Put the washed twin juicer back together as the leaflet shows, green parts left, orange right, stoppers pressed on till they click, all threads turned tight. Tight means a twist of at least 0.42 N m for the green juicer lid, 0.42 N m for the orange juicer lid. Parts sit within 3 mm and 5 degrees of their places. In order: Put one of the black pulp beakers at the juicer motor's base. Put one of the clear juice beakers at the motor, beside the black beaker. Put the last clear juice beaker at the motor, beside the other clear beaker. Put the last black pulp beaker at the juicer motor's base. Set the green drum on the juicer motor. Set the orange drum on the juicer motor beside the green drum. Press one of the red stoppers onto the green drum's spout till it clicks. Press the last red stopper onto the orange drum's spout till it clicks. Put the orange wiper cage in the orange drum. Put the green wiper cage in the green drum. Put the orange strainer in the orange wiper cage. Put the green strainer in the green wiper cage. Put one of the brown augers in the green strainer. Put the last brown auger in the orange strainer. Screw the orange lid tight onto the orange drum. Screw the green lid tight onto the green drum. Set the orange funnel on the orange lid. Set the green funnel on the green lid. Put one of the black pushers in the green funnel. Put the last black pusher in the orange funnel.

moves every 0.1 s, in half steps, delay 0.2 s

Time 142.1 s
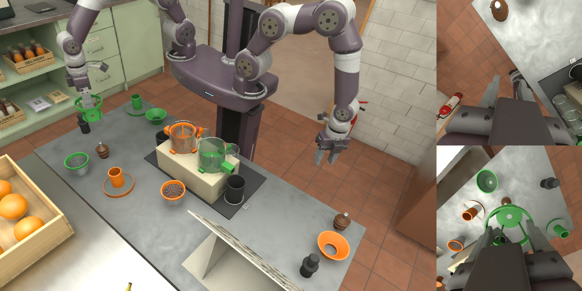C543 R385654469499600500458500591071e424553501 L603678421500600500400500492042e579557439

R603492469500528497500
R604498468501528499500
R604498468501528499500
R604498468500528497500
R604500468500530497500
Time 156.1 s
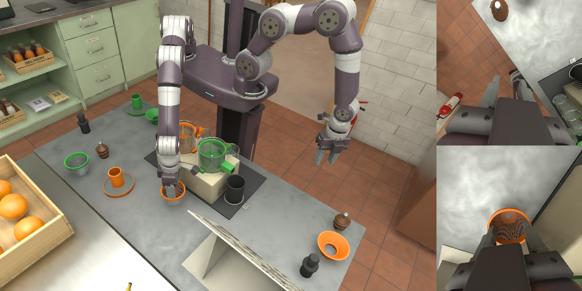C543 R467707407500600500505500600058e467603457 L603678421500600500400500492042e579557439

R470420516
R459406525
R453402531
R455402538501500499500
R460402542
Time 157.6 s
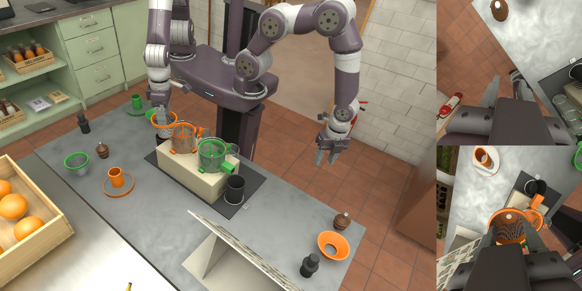C543 R461649442500600499505501600058e464545493 L603678421500600500400500492042e579557439

R533556532
R512566514
R502556504
R497538503500500500500
R497520503
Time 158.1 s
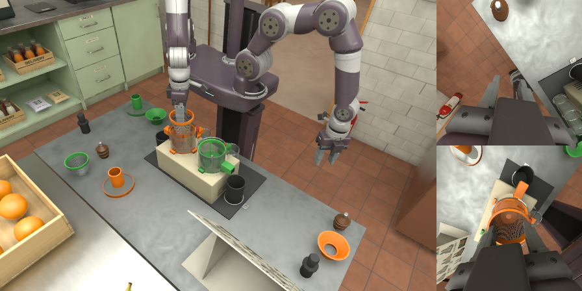C543 R473659453500600500505500600059e469546494 L603678421500600500400500492042e579557439

R500508503
hold
R499500501
hold
hold
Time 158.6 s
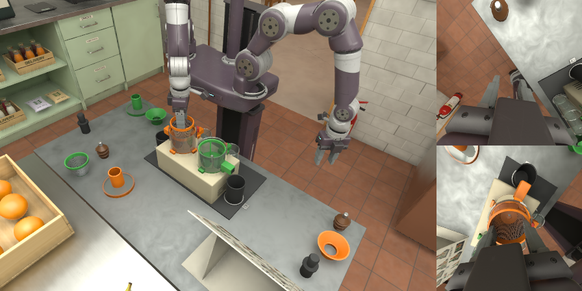C543 R473664454500600500505500600059e470549491 L603678421500600500400500492042e579557439

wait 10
R499502501
R500506503
R500510503
R499510504
R499510504
R499510501
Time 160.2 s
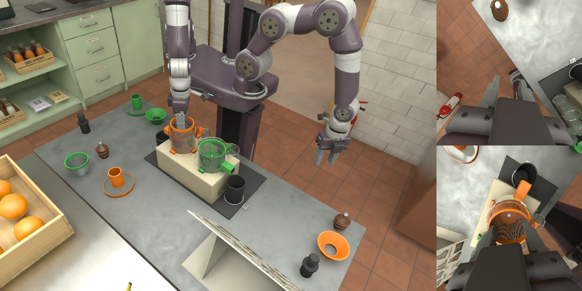C543 R473666454500600500505500600059e470550490 L603678421500600500400500492042e579557439

R499510501
R499510501
R499510501
R499510501
R499510501
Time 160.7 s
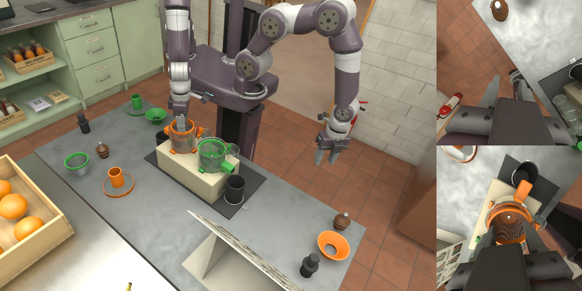C543 R473669454500600500505500600059e470552488 L603678421500600500400500492042e579557439

R499510501
R499510501
R499510501
R499510501
R499508501
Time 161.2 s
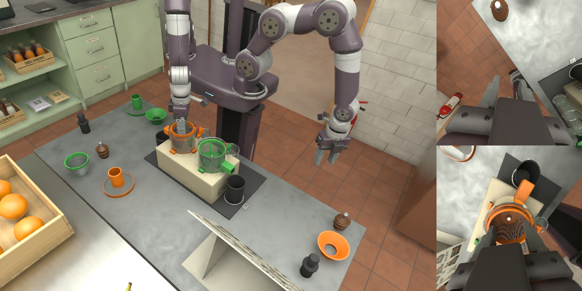C543 R473672454500600500505500600059e470554486 L603678421500600500400500492042e579557439

R499508501
R499506501
R499500501
hold
hold
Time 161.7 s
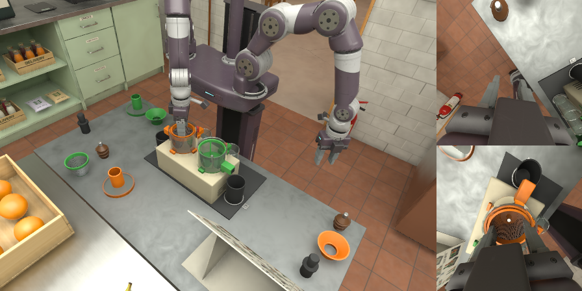C543 R473674454500600500505500600059e470555485 L603678421500600500400500492042e579557439

hold
hold
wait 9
R499498501500500500490
R499496501500500500490
R499496501500500500496
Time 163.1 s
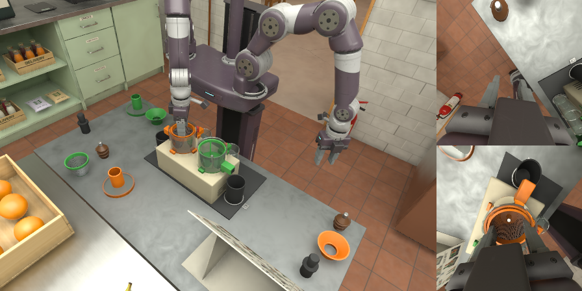C543 R473674454500600500505500600058e470555485 L603678421500600500400500492042e579557439

hold
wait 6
R497500500
hold
hold
hold
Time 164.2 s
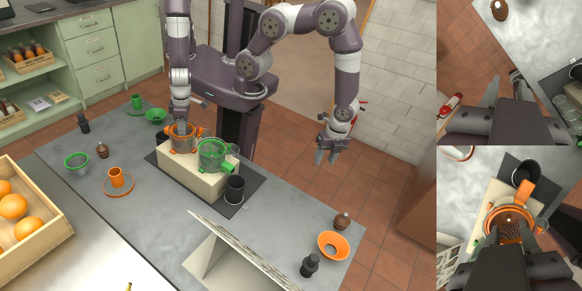C543 R473674454500600500505500600044e470555485 L603678421500600500400500492042e579557439

R497486503 L499498501500504500500
R493474502 L500498503500508500500
R479468500 L503498505500514500500
R460470496 L503498505500520500500
R432482492 L503500505500520500500
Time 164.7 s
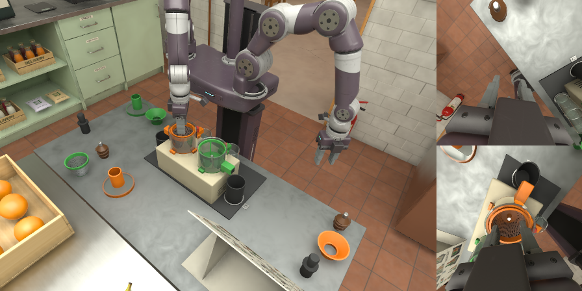C543 R472670454500600500504500600044e470553487 L603678421500600500400500496042e579557439

R407498489500498500500 L502500504500518500500
R395506489 L500498503500514500500
R392506489500498500500 L499498501499508499500
R392506489 L500498503499504499500
R392506489499498501500 L500498503
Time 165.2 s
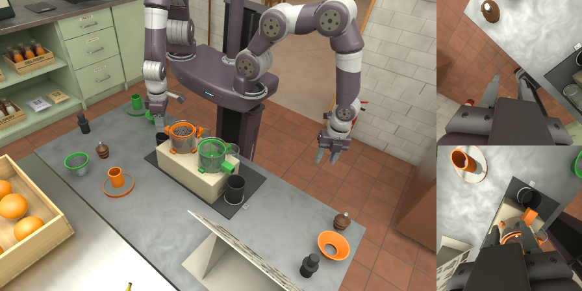C543 R451668451501600500504500600044e459552488 L604678422499600500401499512042e580558439

R392506489
R390506487500498503500
R390506487500498503500
R390506490500498503500
R390506490499498501500
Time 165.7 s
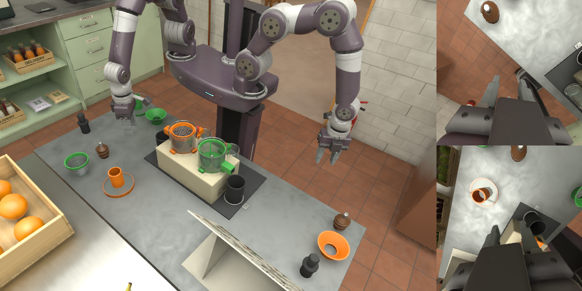C543 R422669448501600500502500600044e442557486 L604678422500600499401500513042e580558440

R392506489499498501500
R392512489
R393520487500498503500
R400536488
R408554492499498501500
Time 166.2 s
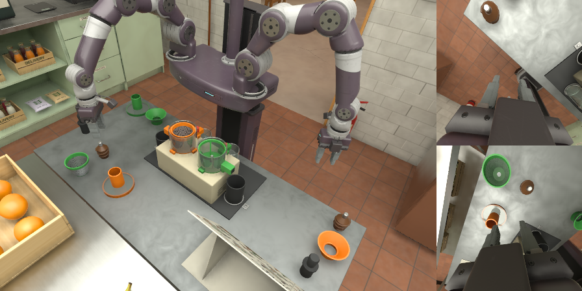C543 R393671445501600500500500600044e427566484 L604678422500600499401500513042e580558440

R417570493499498501500
R427578494
R440574495
R455566497497498503500
R472548499
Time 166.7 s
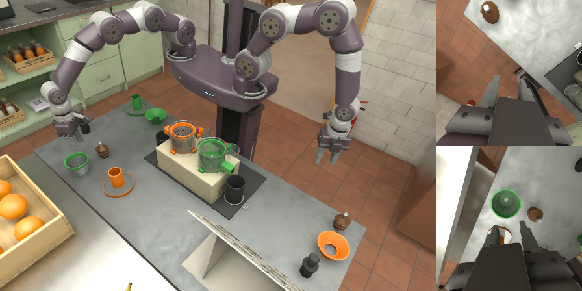C543 R371688442502600501499499600044e412588481 L604678422500600499401500513042e580558440

R482532500
R490516499
R496508502
R499502501
hold
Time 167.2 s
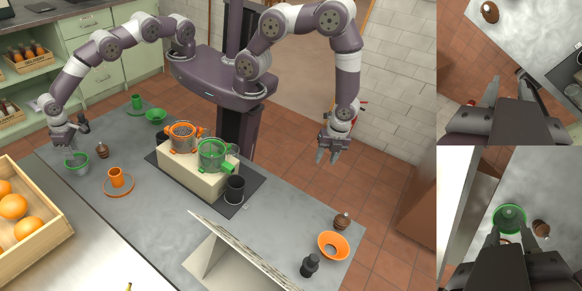C543 R365697441501600500498500600044e408603481 L604678422500600499401500513042e580558440

hold
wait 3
R503498503
hold
hold
hold
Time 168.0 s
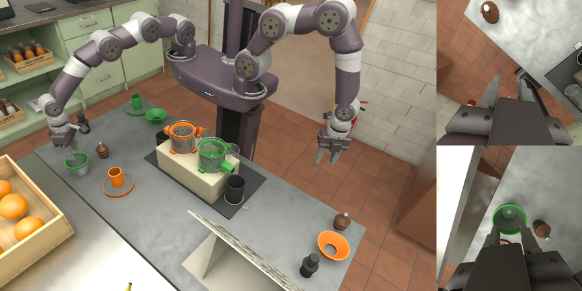C543 R365697441500600500498500600044e408603481 L604678422500600500401500513042e580558440

R500508503
R500518503
R503532503
R501538501
R501532501
R501520501
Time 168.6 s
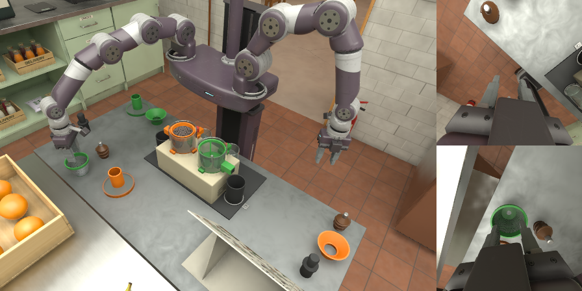C543 R366701441500600500498500600044e408607481 L604678422500600499401500513042e580558440

R502510504
R500504503500500500521
R500502503
hold
hold
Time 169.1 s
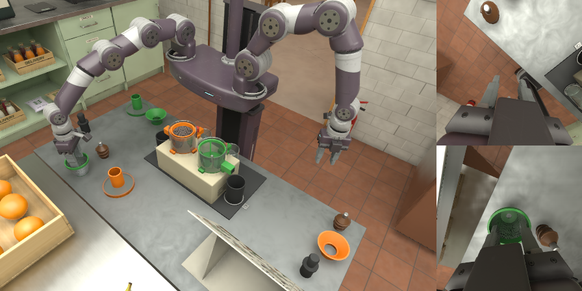C543 R366707441501600500498500600048e408612481 L604678422500600499401500513042e580558440

hold
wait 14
R507490501
R516474501
R531448498
R545426498500498500500
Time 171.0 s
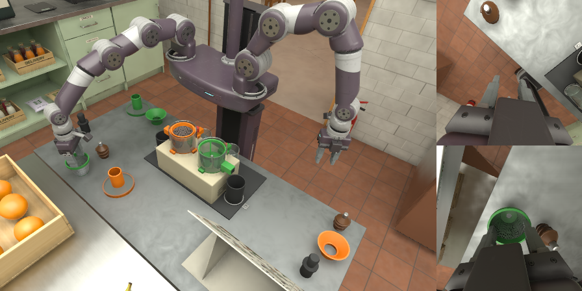C543 R367706441501600500498500600059e409611480 L604678422500600500401500513042e580558439

R556414497
R564410498500498500500
R568410496
R571412496501498499500
R573412496501498499500
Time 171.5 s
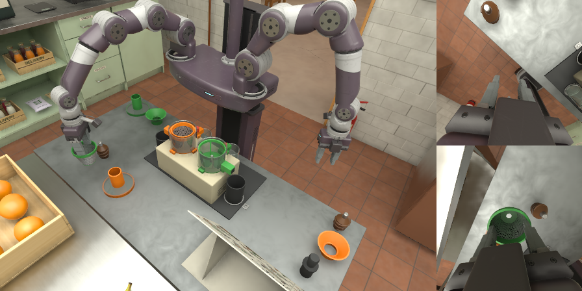C543 R381686440499600499497501600059e416587480 L604678422500600500401500513042e580558440

R578416497501498499500
R581422497501498499500
R583426497501496499500
R588430495
R592438494
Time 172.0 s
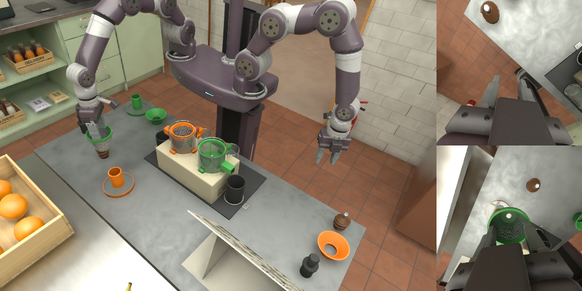C543 R401665438499600500495500600059e430565482 L604678422500600500401500513042e580558439

R596450495501498499500
R602460495501496499500
R606474493500496497500
R609486493500496497500
R610494494
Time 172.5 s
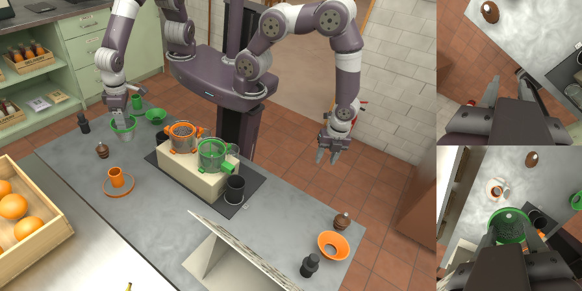C543 R427652436499600500492500600059e446552486 L604678422500600499401500513042e580558440

R610498494501496499500
R611498493
R611500493500496497500
R609500493
R609500493499496499500
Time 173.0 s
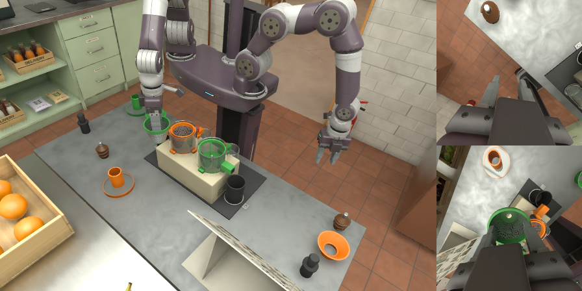C543 R457651434499600500489500599059e460549486 L604678422500600499401500513042e580558440

R610498491 L499498501
R611498493501498499500
R609498493500496497500
R603502493
R585506495499498499500
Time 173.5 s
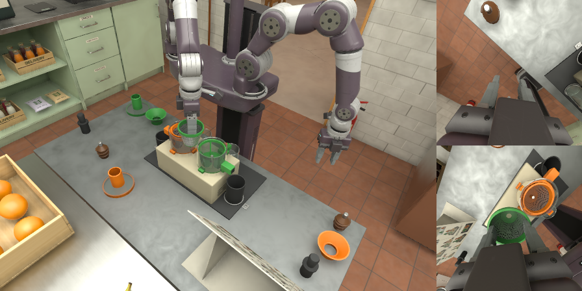C543 R486651432499600501486499599059e474551485 L605678422500600499401500513042e580558440

R561514495
R531536498
R508554500
R500550500
R499534501
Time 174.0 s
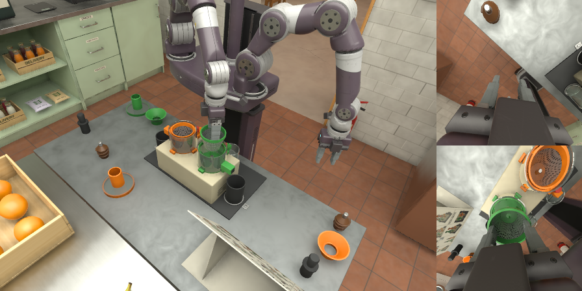C543 R503657430499600500485500599059e485556482 L605678422500600499401500513042e580557440

R499520501
hold
R499500501
hold
hold
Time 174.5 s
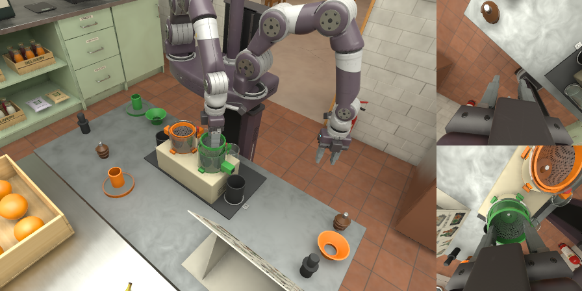C543 R503664430500600500485500599059e486561479 L605678422500600499401500513042e580557440

hold
hold
hold
R497498500
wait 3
R499500501
R497506500
R496510499
R496510499
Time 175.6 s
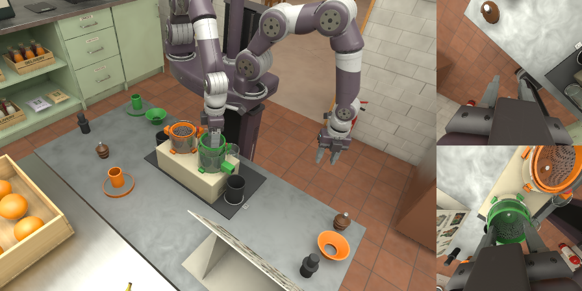C543 R503665430500600500485500599059e486561478 L604678422500600499401500513042e580558440

R497508500
R499508501
R499510501
R499510501
R496512502
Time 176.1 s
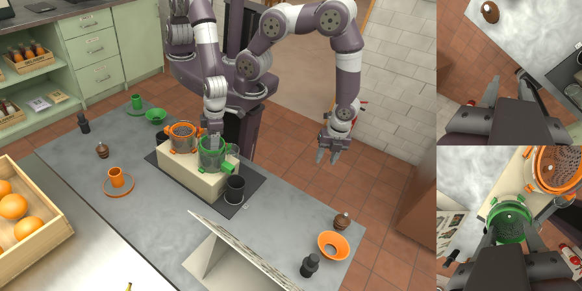C543 R502668430500600500485500599059e486563477 L605678422500600499401500513042e580558440

R496510502
R497510500
R497510500
R497510500
R497510500
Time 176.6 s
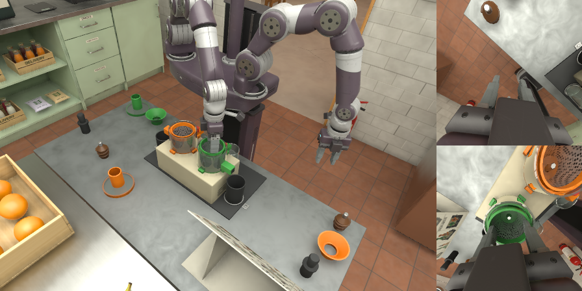C543 R502671430500600500485500599059e486564476 L605678422500600499401500513042e580558440

R497510500
R497510500
R496508502
R499500501500500500500
R497498500
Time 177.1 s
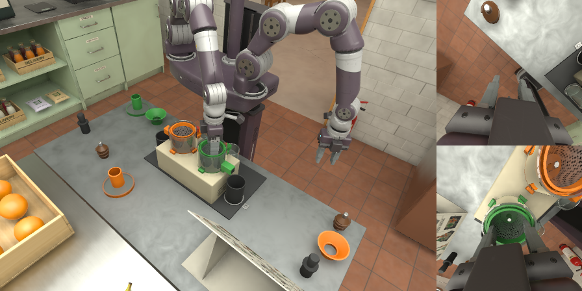C543 R502673430500600500485500599059e486566475 L605678422500600499401500513042e580557440

hold
hold
hold
hold
R496498502499498501485
R496496502
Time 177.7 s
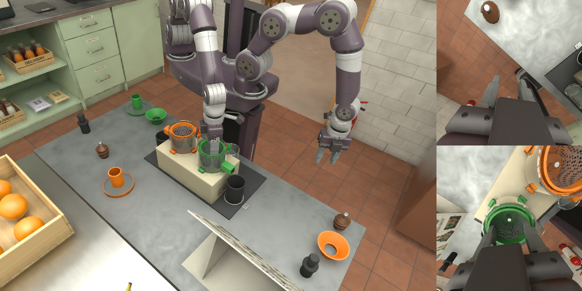C543 R502673430500600500485500599059e486566475 L605678422500600499401500513042e580558440

hold
hold
hold
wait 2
R499486501 L494504492
R495472503 L489512479500502500500
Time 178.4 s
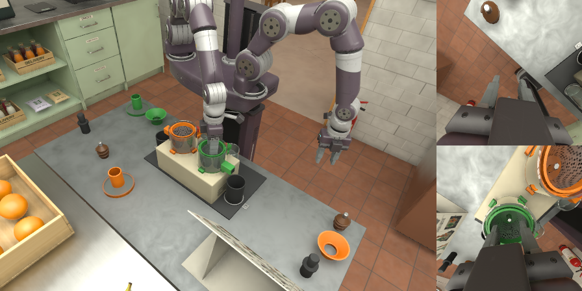C543 R502673430500600500484500599044e486566475 L605678422500600499401500513042e580558440

R478470507500498500500 L479524460500506500500
R455476514500496500500 L473534443500508500500
R428486524501494499500 L465542431499510499500
R408496530501490499500 L462546426499510499500
R398500532500490500500 L464542433497510500500
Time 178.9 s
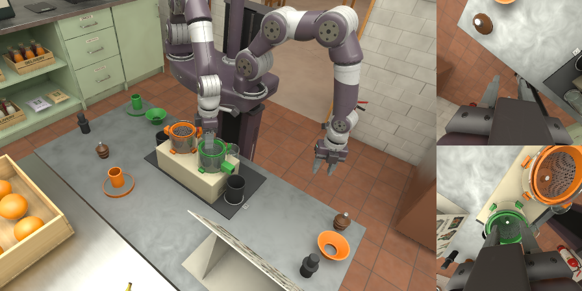C543 R496667432500600500482500598044e483561478 L600685412500600500402500517042e579562433

R394500534501490501500 L472534445497508500500
R394500537501488501500 L482522463
R394500537500488503500 L489512477499504501500
R394500537500490503500 L494504489
R394500537501490501500 L497502495
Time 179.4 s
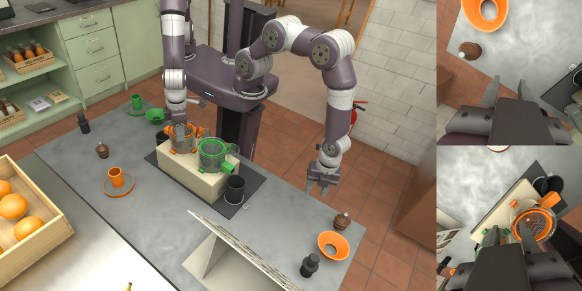C543 R469667440501600500472500596044e469556482 L593694397500600500403500524042e576572420

R393500535501488501500 L499500499499500499500
R394500534501488501500 L499498501
R396500535501490501500
R396502535499490501500
R396502535499488501500
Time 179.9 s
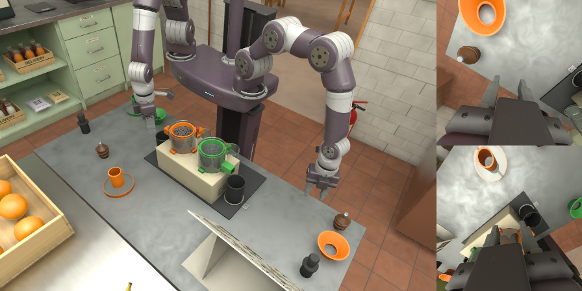C543 R441668449501600500463500593044e453554486 L593695396500600499403500525042e575573419

R394500534500488503500
R393500535500490503500
R396502535501490501500
R393502535501490501500
R393500535500488503500
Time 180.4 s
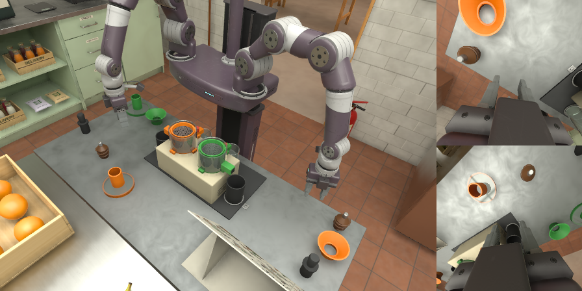C543 R413668458501600500454501589044e438555491 L593695396500600499403500525042e575573419

R394500534500488503500
R394500534500490503500
R394502537500490503500
R396508535500490503500
R401526532501490501500
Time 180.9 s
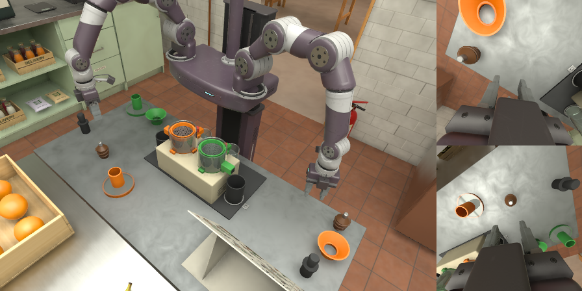C543 R385668467501600500445501584044e422560497 L593695396500600499403500525042e575573419

R408546530501490501500
R419568527499492501500
R433580523499492501500
R449578518500494503500
R460570515499496504500
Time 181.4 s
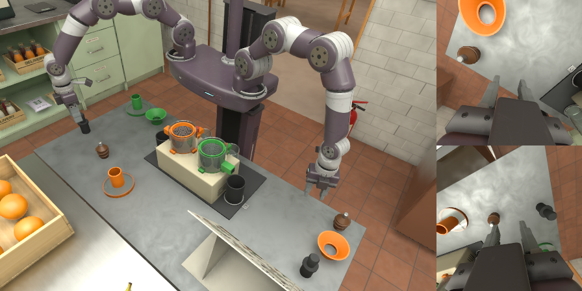C543 R361680475502600500438501579044e406575500 L592695396500600499403500525042e575573419

R474552511
R486534506500498503500
R492518503
hold
hold
